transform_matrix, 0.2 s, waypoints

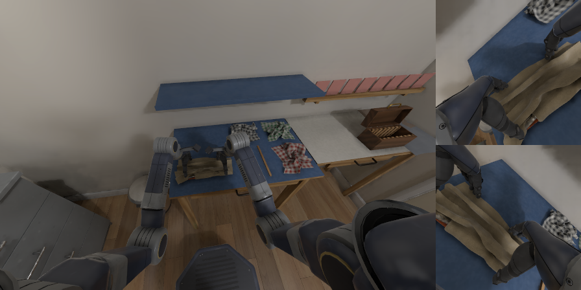R 507 -93 829, -24 5 -97, 96 14 -23, 96, tips 15 -12 123, 21 106 124, 4 106 125, -13 107 122, -28 104 102. L 525 78 829, -24 -5 -97, -96 14 23, 96, tips 15 12 123, 21 -105 125, 4 -107 125, -13 -107 122, -28 -104 102. Base. Head -9 49. Camera 109 -12 1443, 65 -10 -75, -15 -99 0
right matrix: -0.129 0.963 -0.237 0.507 0.988 0.145 0.051 -0.093 0.084 -0.228 -0.970 0.829; gripper: 0.096; thumb: 0.015 -0.012 0.123; index: 0.021 0.106 0.124; middle: 0.004 0.106 0.125; ring: -0.013 0.107 0.122; little: -0.028 0.104 0.102
left matrix: -0.120 -0.963 -0.241 0.525 -0.989 0.137 -0.055 0.078 0.086 0.232 -0.969 0.829; gripper: 0.096; thumb: 0.015 0.012 0.123; index: 0.021 -0.105 0.125; middle: 0.004 -0.107 0.125; ring: -0.013 -0.107 0.122; little: -0.028 -0.104 0.102
base: 0.000 0.000 0.000
head: -0.149 0.850

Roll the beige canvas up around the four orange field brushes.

right matrix: -0.127 0.961 -0.247 0.513 0.988 0.144 0.052 -0.093 0.085 -0.238 -0.968 0.827; thumb: 0.015 -0.011 0.123; middle: 0.003 0.108 0.125; little: -0.028 0.105 0.103
left matrix: -0.118 -0.961 -0.251 0.530 -0.989 0.136 -0.055 0.077 0.087 0.241 -0.966 0.827; gripper: 0.095; index: 0.021 -0.106 0.124; middle: 0.004 -0.108 0.125
head: -0.151 0.850
